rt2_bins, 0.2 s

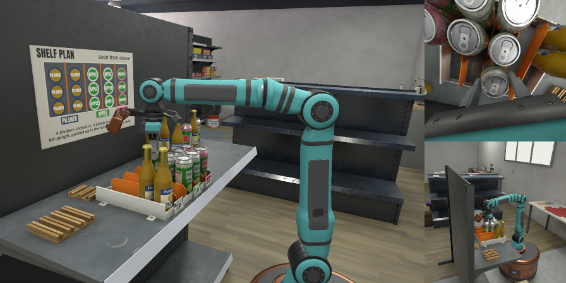R 634 177 140, 0 0 -100, -46 89 0, 57. Base. Camera 98 1011 460, 34 -90 -26, -93 -36 4

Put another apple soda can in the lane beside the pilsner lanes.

0 128 128 122 128 128 128 145 128 128 128
